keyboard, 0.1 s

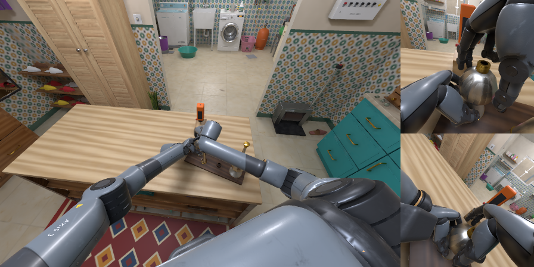R -1 633 495, -1 100 0, -30 0 95, 80, tips 17 -2 124, 28 94 125, 6 95 124, -13 40 66. L -9 711 495, 69 73 0, 8 -7 -99, 24, tips 22 -18 124, 26 -73 124, 6 -44 69, -13 -42 61. Base. Camera 738, 0 75 66, 100 0 0

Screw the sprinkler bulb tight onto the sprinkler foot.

R> f2 L> x15
